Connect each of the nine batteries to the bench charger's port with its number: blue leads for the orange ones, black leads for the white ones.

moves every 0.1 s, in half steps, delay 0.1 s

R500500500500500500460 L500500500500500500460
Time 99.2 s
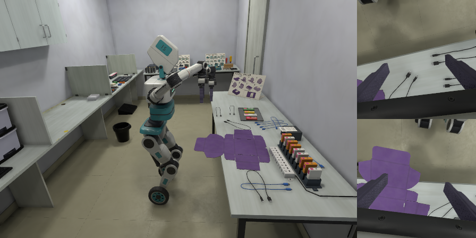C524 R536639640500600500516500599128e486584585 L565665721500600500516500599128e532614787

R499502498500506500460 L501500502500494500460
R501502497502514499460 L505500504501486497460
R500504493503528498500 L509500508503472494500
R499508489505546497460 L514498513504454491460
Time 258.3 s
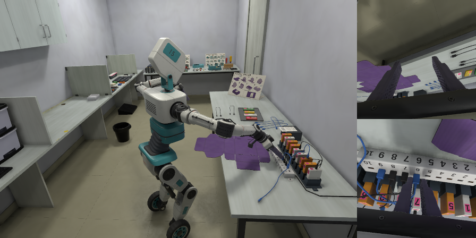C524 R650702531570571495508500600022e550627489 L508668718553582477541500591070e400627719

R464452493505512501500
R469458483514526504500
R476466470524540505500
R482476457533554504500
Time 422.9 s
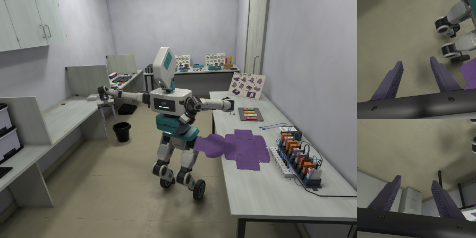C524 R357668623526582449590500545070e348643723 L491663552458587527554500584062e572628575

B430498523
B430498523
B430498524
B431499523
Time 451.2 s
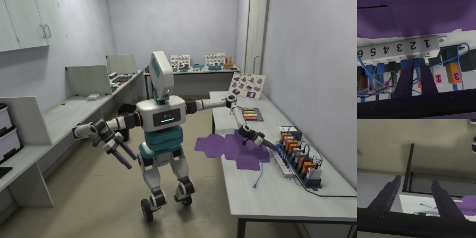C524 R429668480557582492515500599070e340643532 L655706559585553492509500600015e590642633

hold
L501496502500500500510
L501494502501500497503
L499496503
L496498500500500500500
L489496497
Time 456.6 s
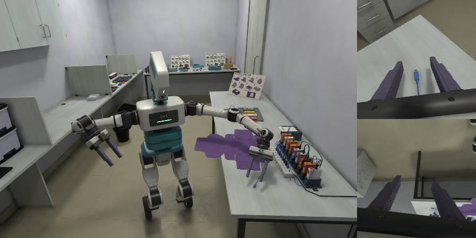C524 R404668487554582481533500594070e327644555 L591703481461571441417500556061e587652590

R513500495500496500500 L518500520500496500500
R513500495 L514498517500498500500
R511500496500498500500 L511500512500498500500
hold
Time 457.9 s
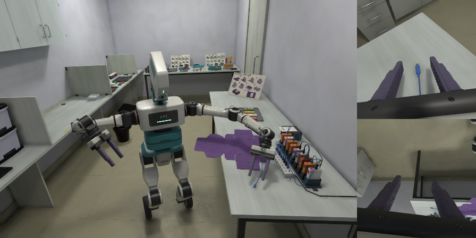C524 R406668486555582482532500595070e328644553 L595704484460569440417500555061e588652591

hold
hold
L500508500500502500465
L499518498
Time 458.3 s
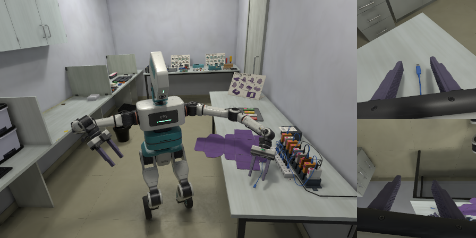C524 R406668486555582482532500595070e328644553 L595704483460569440417500555061e588652591

L498530497498500501500
L497536495
L497536495
L497534495
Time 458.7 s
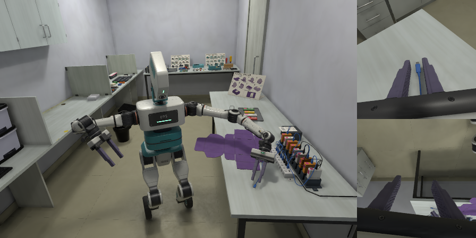C524 R406668486555582482532500595070e328644553 L594711482459569440417500556026e587655589

L501526497
L502516499
L500510500
hold
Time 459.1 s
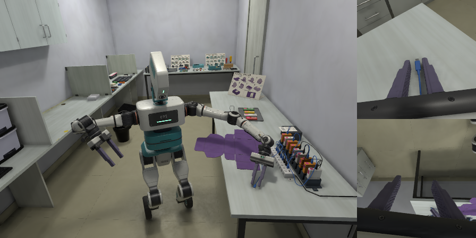C524 R406668486555582482532500595070e328644553 L594715482459569440417500556026e586657588

hold
L500498500500500500485
hold
hold
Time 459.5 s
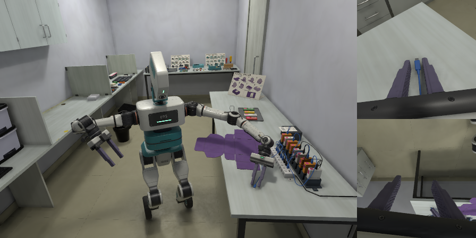C524 R406668486555582482532500595070e328644553 L594716482459569440417500556026e586657588

hold
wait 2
L500502500
L500506500
L500510500
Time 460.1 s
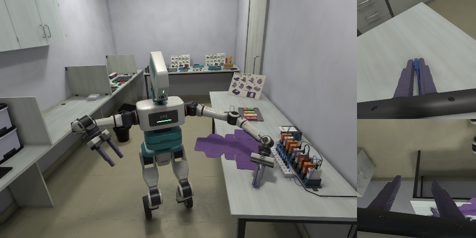C524 R406668486555582482532500595070e328644553 L594716482459569439417500556012e586658588

L500514500
L498514501
L498514501
hold
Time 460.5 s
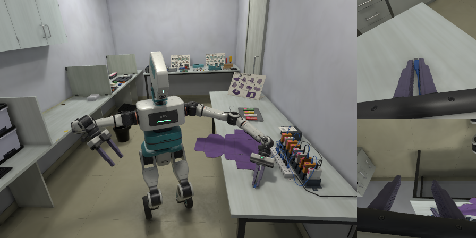C524 R406668486555582482532500595070e328644553 L594716482459568439417500556012e586658588

L498510501
L498504501502502499494
L498504501502502499494
L500504500502500499494
hold
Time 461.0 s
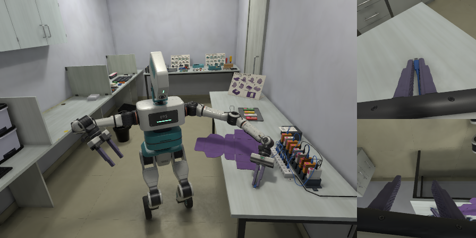C524 R406668486555582482532500595070e328644553 L594716482459569440417500556012e586658588

hold
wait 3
L500492500
L501480502
L502454503500502496500
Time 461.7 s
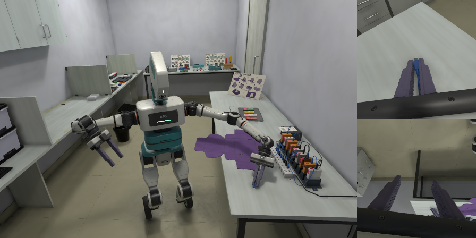C524 R406668486555582482532500595070e328644553 L594715482459569440417500556011e586657588

L507434505500504488500
L516412512501506474500
L525400520502512460500
L536394530506516446500
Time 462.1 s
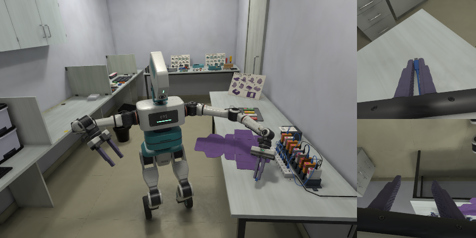C524 R406668486555582482532500595070e328644553 L596702483465573441419509558011e588650592

L546394536512520436500
L560408549516524431500e497436515
L572426562519526432500
L588448577525526435500
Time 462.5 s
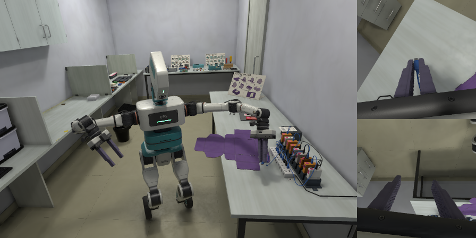C524 R406668486555582482532500595070e328643553 L608677493499587451444540573011e589634598

L597464585530526436500
L601474592534526439500
L604478597540526440500
L605478599544526445500
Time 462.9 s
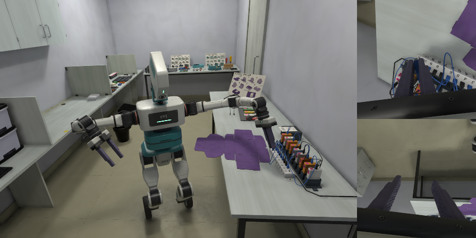C524 R406668486555582482532500595070e328644553 L626670510529589466476541588011e590631603

L604478597546524448500
L603484591543518455500
L602494582537514465500e504506530
L601516564527510478500e502508524
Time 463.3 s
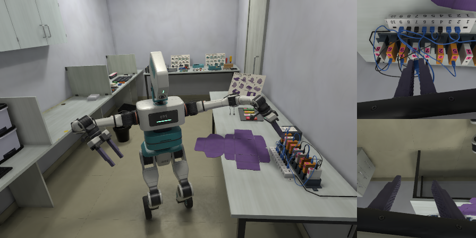C524 R406668486555582482532500595070e328643553 L652665533561578488506511599011e591632612

L598536550514504488500
L588552533506502494500
L575556519
L553544509
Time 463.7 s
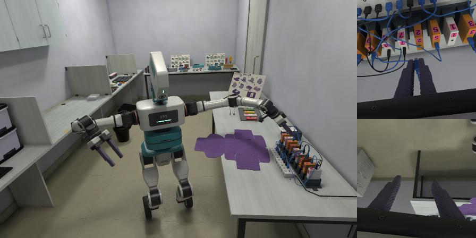C524 R406668486555582482532500595070e328644553 L670671543566574494510500600011e591635613

L533528504
L514514501
hold
hold
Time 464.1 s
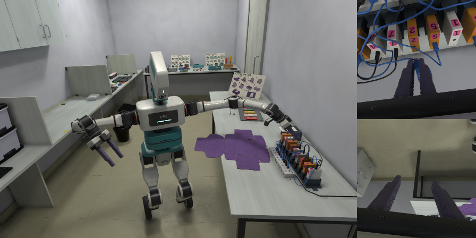C524 R406668486555582482532500595070e328644553 L679678544567574493510500599011e592636611

hold
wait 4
L500502500
hold
hold
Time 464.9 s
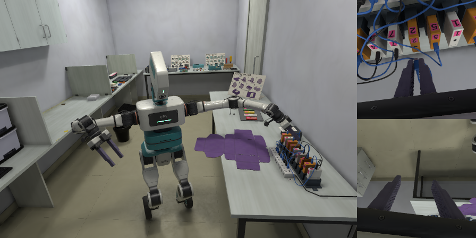C524 R406668486555582482532500595070e328644553 L679678544567574493510500599011e592636611

hold
L495512503
L492524507499498498500
L495528507
L496528505500500500500
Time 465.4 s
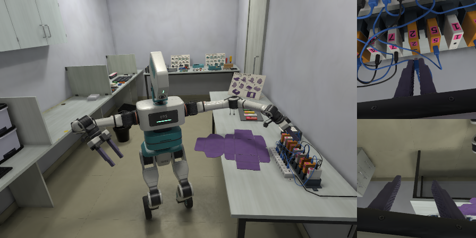C524 R406668486555582482532500595070e328644553 L678681545567574494509500600011e592638612

L497524502
L498518501
L502508499
L503502498
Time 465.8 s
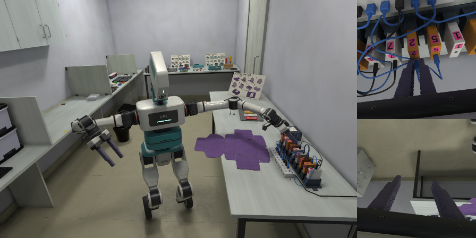C524 R406668486555582482532500595070e328644553 L677686546567574494509500600011e592639614

L510500494
L516500491
L519500489
L524500489
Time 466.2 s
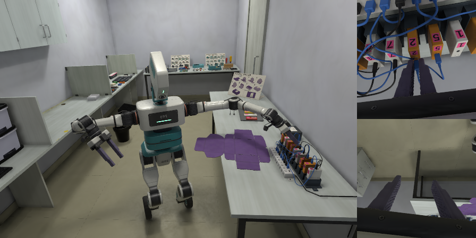C524 R406668486555582482532500595070e328644553 L679686545567574494509500600011e592639611

L530502488
L524502489
L517498490
L515500494
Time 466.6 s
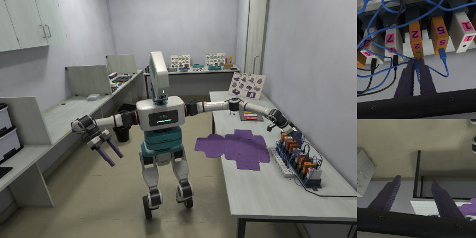C524 R406668486555582482532500595070e328644553 L684686542567574494509500600011e591638603

L510500497
L502500499
L489498504
L480498509
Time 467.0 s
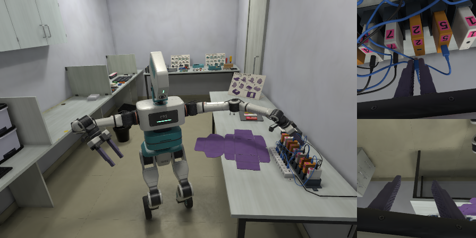C524 R406668486555582482532500595070e328644553 L686686541567574494509500600011e591638603

L475498512
L472498511
L476496511
L481496511
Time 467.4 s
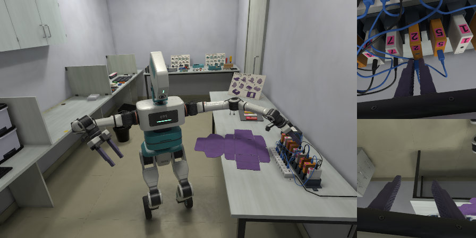C524 R406668486555582482532500595070e328644553 L681686543567574493509500600011e592639609

hold
L496498500
hold
L500500500
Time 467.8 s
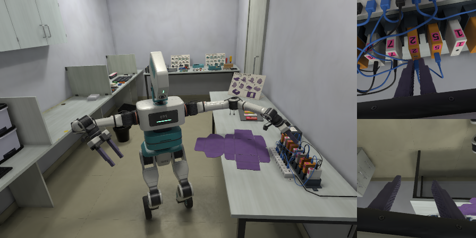C524 R406668486555582482532500595070e328644553 L678685545567574494509500600011e592639612

hold
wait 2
L503500501
hold
hold
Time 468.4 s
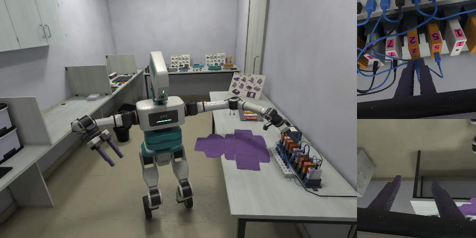C524 R406668486555582482532500595070e328644553 L678685545567574494509500600011e592639612

hold
L499500498500500496500
L501502497500500493500
L503506501500500493500
L501510502
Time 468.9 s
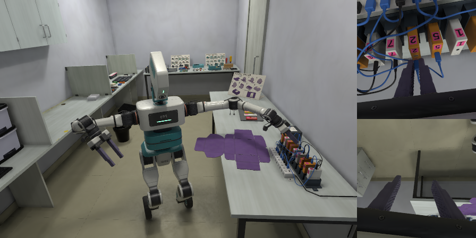C524 R406668486555582482532500595070e328644553 L678685544570571494509500600011e592639613

L500514500
L499516498
L500524500
L501534502
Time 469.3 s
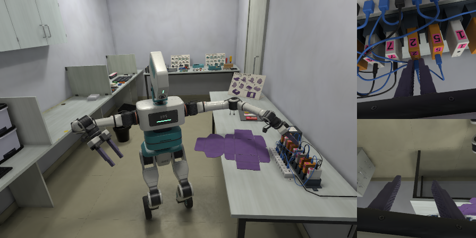C524 R406668486555582482532500595070e328643553 L678687545571570493509500600011e592640613

L499538503
L501536502
L501526502
L502516503
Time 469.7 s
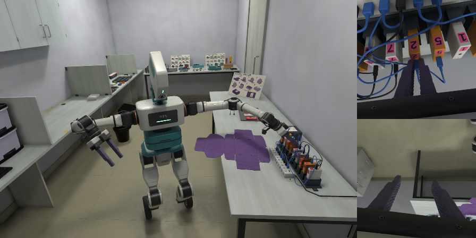C524 R405668486555582482532500595070e328643553 L678688544573568493509500600011e592641614

L501506502
L501500502
L500498500
L500498500
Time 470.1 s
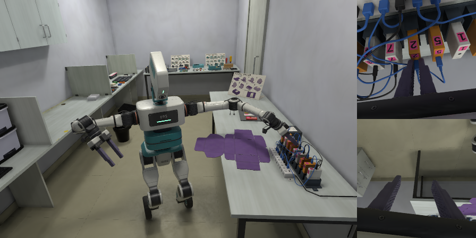C524 R406668486555582482532500595070e328644553 L678688545571570493509500600011e592640614

hold
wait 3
L499496498
L499494498
hold
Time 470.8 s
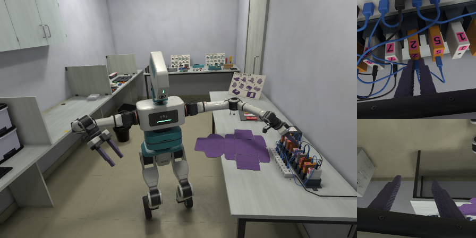C524 R406668486555582482532500595070e328644553 L679688545570571494509500600011e592640613

hold
hold
L498500501500500500510
L498500501500500500507
hold
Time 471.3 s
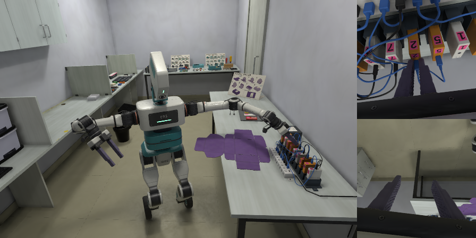C524 R406668486555582482532500595070e328644553 L678688545570571494509500600012e592640613

hold
L500500500
hold
L497496499
L490490499
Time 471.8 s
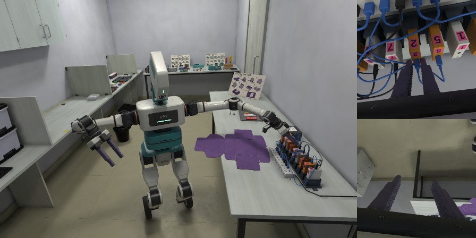C524 R406668486555582482532500595070e328644553 L678688545570571494509500600018e592640613

L482480501500500500504
L474468503e499486514
L467456503498498501500e499484514
L461446500497496502500
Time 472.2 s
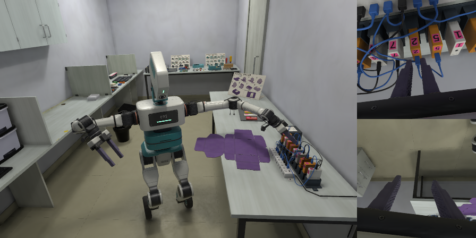C524 R406668486555582482532500595070e328644553 L675683545570571493510500600022e592639616

L458442494487490505500
L454438487475480512500
L451440479464468518500
L451448471453458522500
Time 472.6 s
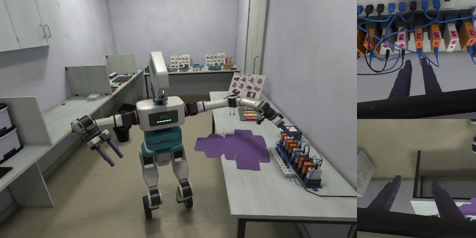C524 R406668486555582482532500595070e328644553 L664669543567574491498515599022e592635616

L451460471449450527500
L449470472448448530500
L447478475449446532500
L445486476452444532500
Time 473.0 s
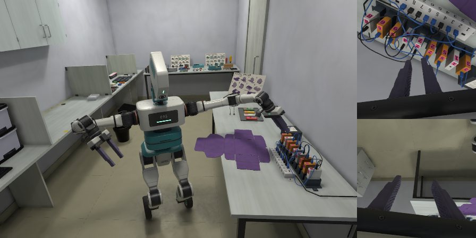C524 R406668486555582482532500595070e328644553 L654661537557581485462542582022e591632614

L444494479455442535500
L442498483458442536500
L438498485461440536500
L437498487463440540500
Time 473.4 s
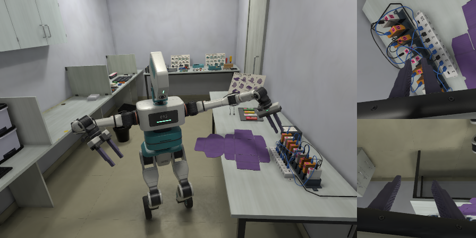C524 R406668486555582482532500595070e328644553 L641659532544587477423550540022e591632613

L436498486466438540540
L436500488468438541500e501498509
L432500490471438542500
L433498495475436544500
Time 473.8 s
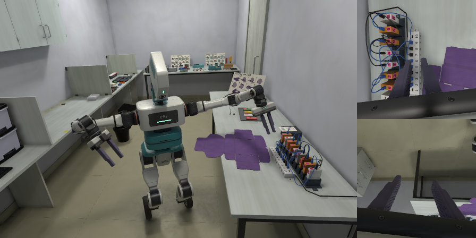C524 R406668486555582482532500595070e328644553 L627658529530591470405527487022e591632614

L433500495480436546500
L430504494483436547500
L429508497483436547500
L430510499486436547500
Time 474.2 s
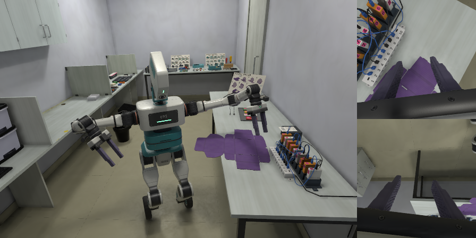C524 R406668486555582482532500595070e328644553 L610659528512593465424486436062e592634617

L428510500491436549500
L427512501495436551500
L428514502498436552500
L430516506501436550500
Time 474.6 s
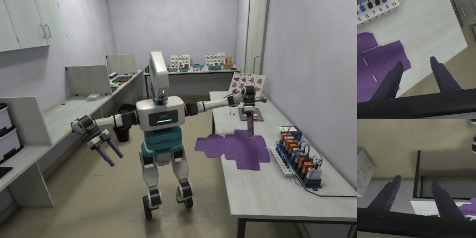C524 R406668486555582482532500595070e328644553 L594661528496592460473461412062e592637621

L428516507504438551500
L428514507506438552500
L430512506510438554500
L429514509513440555500
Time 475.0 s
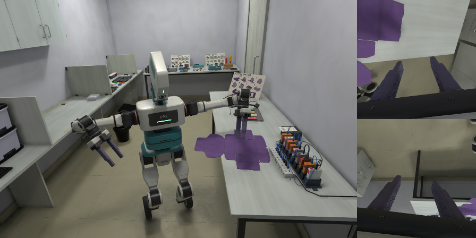C524 R406668486555582482532500595070e328644553 L580664529483589458524462411062e592639624

L434512510514444549500
L443510509514452545500
L455508505511462535500
L470506504508474523500
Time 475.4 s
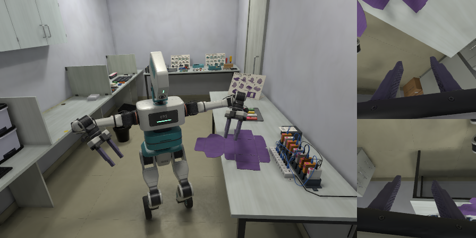C524 R406668486555582482532500595070e328644553 L566667531469584456569488429062e592642628

L483502503505488513500
L494500501501496506500
hold
hold
